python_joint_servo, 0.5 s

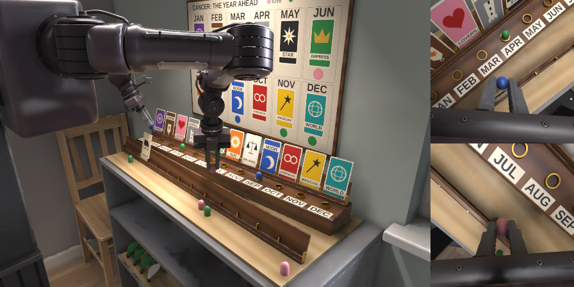R joints 87 46 -107 108 -65 -9 -75, 449 -161 1005, 9 9 -99, 71 -71 0, 17. L joints 95 72 -111 119 -47 -6 -92, 471 219 1066, 32 -33 -89, -71 -71 1, 17. Torso joints 892. Base. Camera -185 -823 1428, 65 67 -36, 71 -71 -2
right.servo_j([1.523, 0.803, -1.868, 1.884, -1.138, -0.166, -1.312])
right.gripper.move(0.017)
left.servo_j([1.659, 1.260, -1.937, 2.072, -0.828, -0.099, -1.612])
left.gripper.move(0.017)
torso.move(0.892)
base.move(0.000, 0.000, 0.000)

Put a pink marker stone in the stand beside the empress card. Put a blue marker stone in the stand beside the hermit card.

right.servo_j([1.501, 0.473, -1.832, 1.550, -1.084, -0.116, -1.300])
right.gripper.move(0.000)
left.servo_j([1.632, 1.266, -1.922, 1.867, -0.751, 0.044, -1.776])
left.gripper.move(0.000)
